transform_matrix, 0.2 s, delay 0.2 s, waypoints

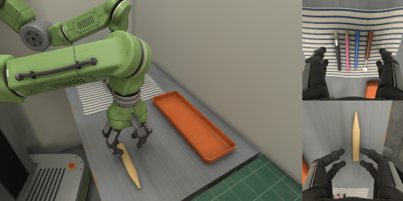R 491 -180 54, 1 1 -100, -92 -40 -1, 38, tips 18 -27 146, 18 27 147, -18 27 147, -18 -27 147. L 444 184 59, 0 0 -100, 92 40 0, 126, tips 18 74 147, 18 -74 147, -18 -74 146, -18 74 146. Base. Camera 506 -496 448, 9 79 -61, 100 -6 7
right matrix: 0.403 -0.915 0.006 0.491 -0.915 -0.403 0.009 -0.180 -0.006 -0.009 -1.000 0.054; gripper: 0.038; thumb: 0.018 -0.027 0.146; index: 0.018 0.027 0.147; middle: -0.018 0.027 0.147; ring: -0.018 -0.027 0.147
left matrix: -0.402 0.916 0.002 0.444 0.916 0.402 -0.003 0.184 -0.004 0.000 -1.000 0.059; gripper: 0.126; thumb: 0.018 0.074 0.147; index: 0.018 -0.074 0.147; middle: -0.018 -0.074 0.146; ring: -0.018 0.074 0.146
base: 0.000 0.000 0.000

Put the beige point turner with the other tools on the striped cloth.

right matrix: 0.405 -0.914 0.001 0.491 -0.914 -0.405 -0.004 -0.209 0.004 0.000 -1.000 0.053; ring: -0.018 -0.027 0.146
left matrix: -0.408 0.913 0.000 0.444 0.913 0.408 0.003 0.184 0.003 0.001 -1.000 0.059; thumb: 0.018 0.073 0.147; middle: -0.018 -0.074 0.147; ring: -0.018 0.074 0.147
base: 0.000 -0.001 0.000
